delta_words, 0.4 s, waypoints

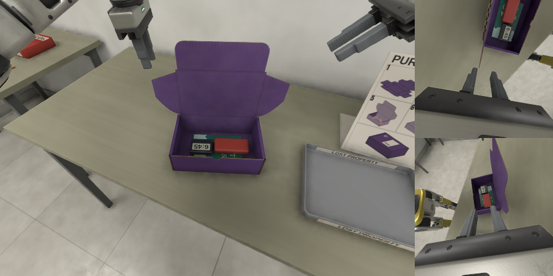R 252 169 368, -71 71 4, 5 0 100, 30. L -146 238 458, 9 100 3, -5 3 -100, 30. Base. Head 0 50. Camera 516, 0 76 65, 100 0 0

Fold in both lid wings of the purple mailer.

R left 8 down 133 away 83 tipaway 0 L right 10 down 34 away 14 tipnear 2 ccw 1 tipright 1 B500500500
